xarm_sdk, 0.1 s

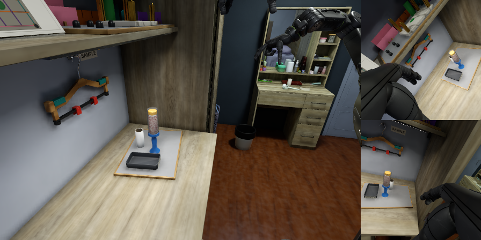R 464 -111 484, 11 37 -92, 99 -13 7, 81, tips 13 -11 103, 20 89 104, 5 90 105, -9 34 56, -18 33 50. L 459 336 655, 0 0 -100, -100 0 0, 81, tips 13 11 103, 20 -89 104, 5 -90 105, -9 -33 56, -18 -33 50. Base. Camera 331 818 634, 46 -76 -45, -85 -52 1
right.set_servo_cartesian([464.2, -111.5, 483.9, 175.8, -22.4, 84.2])
right.set_gripper_position(850)
right.move_thumb(12.6, -10.6, 103.2)
right.move_index(19.8, 88.9, 104.3)
right.move_middle(5.2, 89.6, 105.3)
right.move_ring(-8.6, 34.0, 55.6)
right.move_little(-18.1, 33.1, 50.3)
left.set_servo_cartesian([459.0, 335.8, 655.4, 179.9, -0.1, -90.0])
left.set_gripper_position(850)
left.move_thumb(12.7, 10.6, 103.2)
left.move_index(19.8, -88.9, 104.3)
left.move_middle(5.3, -89.5, 105.3)
left.move_ring(-8.5, -33.3, 55.8)
left.move_little(-17.9, -33.0, 50.0)
base.move(0.0, 0.0, 0.0)

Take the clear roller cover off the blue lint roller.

right.set_servo_cartesian([460.0, -129.4, 419.4, 175.0, -32.6, 81.6])
right.move_thumb(12.5, -10.3, 103.3)
right.move_index(19.9, 89.0, 104.3)
right.move_middle(5.3, 89.6, 105.3)
right.move_ring(-8.6, 34.2, 55.5)
right.move_little(-18.0, 32.7, 50.3)
left.set_servo_cartesian([458.9, 335.7, 655.6, 179.9, -0.1, -90.0])
left.move_thumb(12.6, 10.3, 103.3)
left.move_index(19.9, -89.0, 104.3)
left.move_middle(4.8, -89.5, 105.3)
left.move_ring(-8.6, -33.3, 56.5)
left.move_little(-18.0, -32.3, 50.3)
